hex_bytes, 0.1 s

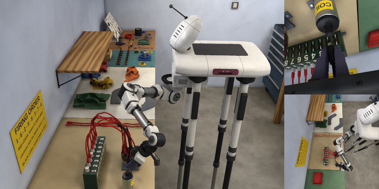R -69 1027 1113, -61 79 12, -19 0 -98, 13. Base. Camera 1202, 0 49 87, 100 0 0

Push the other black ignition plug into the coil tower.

80E80482580E7F180EFF7800800800
